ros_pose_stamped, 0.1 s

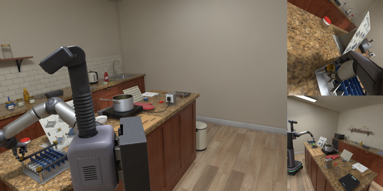R 523 -385 92, 1 0 -100, -23 -97 0, 9, tips 12 24 104, 13 54 105, 5 38 53, -9 36 47. Base. Camera -100 666 657, -8 -96 -26, -99 11 -8
pose: {position: {x: 0.5228, y: -0.3852, z: 0.0915}, orientation: {x: -0.993, y: 0.115, z: -0.002, w: 0.001}}
gripper: {position: 0.0093}
thumb: {thumb_x: 0.0118, thumb_y: 0.0238, thumb_z: 0.1044}
index: {index_x: 0.0131, index_y: 0.0536, index_z: 0.1051}
middle: {middle_x: 0.0051, middle_y: 0.0376, middle_z: 0.0526}
ring: {ring_x: -0.0087, ring_y: 0.0358, ring_z: 0.0472}
base: {forward: 0.0000, left: 0.0000, turn_left: 0.000}

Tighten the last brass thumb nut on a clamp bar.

pose: {position: {x: 0.5229, y: -0.3858, z: 0.0914}, orientation: {x: -0.993, y: 0.115, z: -0.002, w: 0.001}}
gripper: {position: 0.0135}
thumb: {thumb_x: 0.0117, thumb_y: 0.0199, thumb_z: 0.1045}
index: {index_x: 0.0132, index_y: 0.0558, index_z: 0.1052}
middle: {middle_x: 0.0051, middle_y: 0.0368, middle_z: 0.0536}
ring: {ring_x: -0.0087, ring_y: 0.0358, ring_z: 0.0471}
base: {forward: -0.0002, left: -0.0001, turn_left: 0.000}
